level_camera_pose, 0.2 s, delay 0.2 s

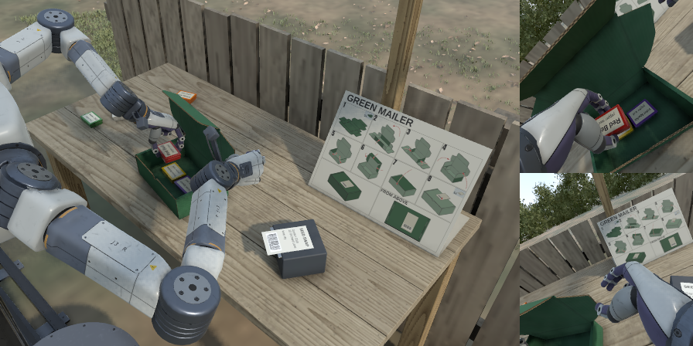R -53 759 969, -23 53 81, 96 0 27, 32, tips 15 23 125, 23 70 125, 6 70 125, -10 40 66, -21 38 59. L -269 831 1107, 0 100 0, -84 0 -54, 45, tips 14 -15 124, 23 -75 126, 6 -76 125, -10 -43 56, -22 -42 51. Base. Camera 956, 0 64 77, 100 1 0
R487690492477553581596500527032t500500500i500500500m500500500r500500500l500500500 L433708527500600500416500446045t500500500i500500500m500500500r500500500l500500500 B500500500

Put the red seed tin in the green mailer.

Rm500501500 L445718517500600500420500440030t501482497i499509499m500509498r500501500l501500501
